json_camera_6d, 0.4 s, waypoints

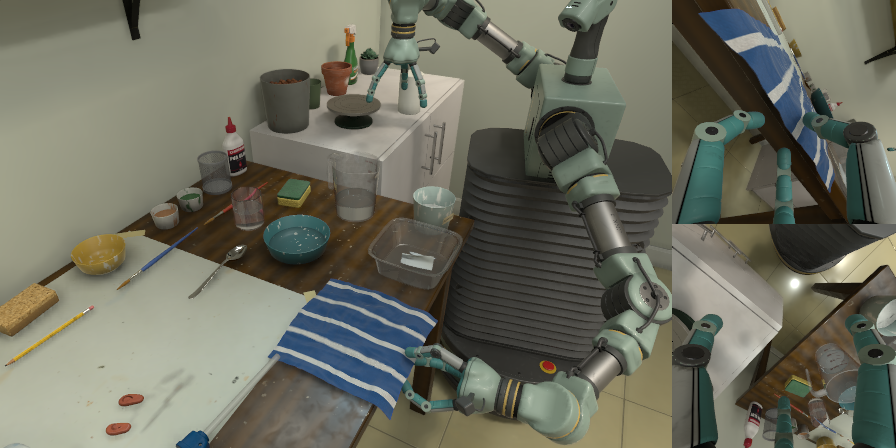R 169 -345 1269, 1 82 57, -29 55 -79, 142, tips 0 -82 147, 71 41 147, -71 41 147. L 140 257 855, -87 -17 47, -12 -85 -52, 50, tips 0 33 147, 29 -17 146, -29 -17 147. Camera 679, -1 -82 -57
{"right": {"position": [0.169, -0.345, 1.269], "rotation": [0.957, 0.155, -0.247, -0.291, 0.545, -0.786], "gripper": 0.142, "thumb": [0.000, -0.082, 0.147], "index": [0.071, 0.041, 0.147], "middle": [-0.071, 0.041, 0.147]}, "left": {"position": [0.140, 0.257, 0.855], "rotation": [-0.482, 0.504, -0.717, -0.117, -0.847, -0.518], "gripper": 0.050, "thumb": [0.000, 0.033, 0.147], "index": [0.029, -0.017, 0.146], "middle": [-0.029, -0.017, 0.147]}}

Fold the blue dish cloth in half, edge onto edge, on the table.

{"right": {"position": [0.169, -0.345, 1.269], "rotation": [0.957, 0.155, -0.247, -0.291, 0.546, -0.786], "gripper": 0.142, "thumb": [0.000, -0.082, 0.147], "index": [0.071, 0.041, 0.147], "middle": [-0.071, 0.041, 0.147]}, "left": {"position": [0.129, 0.250, 0.857], "rotation": [-0.482, 0.505, -0.716, -0.096, -0.842, -0.530], "gripper": 0.039, "thumb": [0.000, 0.026, 0.147], "index": [0.023, -0.014, 0.146], "middle": [-0.023, -0.013, 0.147]}}
